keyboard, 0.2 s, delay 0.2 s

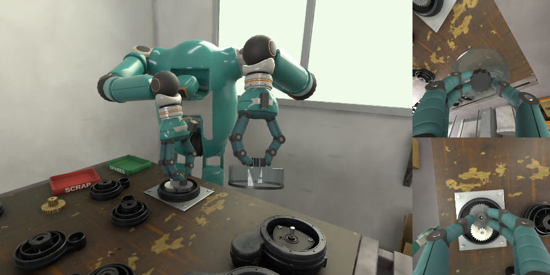R -60 261 585, 19 96 -21, -62 -5 -78, 23, tips 0 -20 145, 12 19 146, -12 20 146. L 109 179 482, -3 94 -35, 98 9 15, 29, tips 0 24 145, 12 -23 146, -12 -22 146. Base. Camera 325, 0 27 96, 100 -1 0

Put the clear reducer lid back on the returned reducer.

R> a46 r1 s10 e6 l1 z4 L> a2 f1 w2 x15
